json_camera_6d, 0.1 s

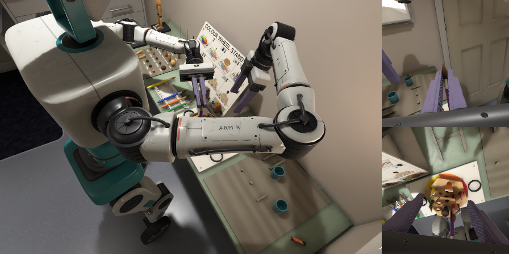R 166 -102 750, -28 55 78, -1 82 -58, 90. L 39 -83 724, 12 91 -40, -99 10 -9, 10. Base. Camera 787, 2 -58 -82
{"right": {"position": [0.166, -0.102, 0.750], "rotation": [0.959, 0.170, 0.226, -0.009, 0.817, -0.577], "gripper": 0.090}, "left": {"position": [0.039, -0.083, 0.724], "rotation": [0.045, -0.410, -0.911, -0.991, 0.096, -0.092], "gripper": 0.010}, "base": [0.000, 0.000, 0.000]}

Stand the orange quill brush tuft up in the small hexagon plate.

{"right": {"position": [0.166, -0.102, 0.751], "rotation": [0.959, 0.170, 0.226, -0.009, 0.817, -0.577], "gripper": 0.090}, "left": {"position": [0.038, -0.070, 0.742], "rotation": [0.045, -0.409, -0.911, -0.991, 0.096, -0.092], "gripper": 0.000}, "base": [0.000, 0.000, 0.000]}
